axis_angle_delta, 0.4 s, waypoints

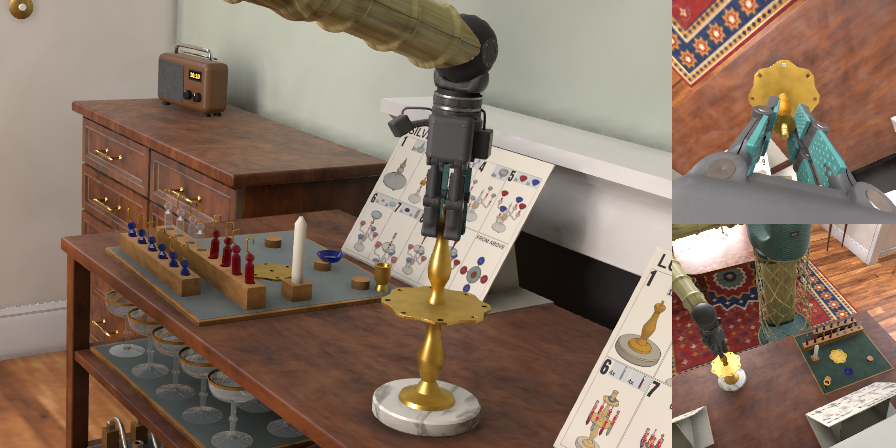R 743 -558 279, 0 1 -100, 72 70 1, 22. Base. Camera -111 -1728 657, 49 83 -26, 87 -49 7

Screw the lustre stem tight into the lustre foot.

position: 0.1 0.1 0.0; rotation: 0.00 0.02 -1.00 46.5; gripper: 0.0
base: 0.0 0.0 0.0
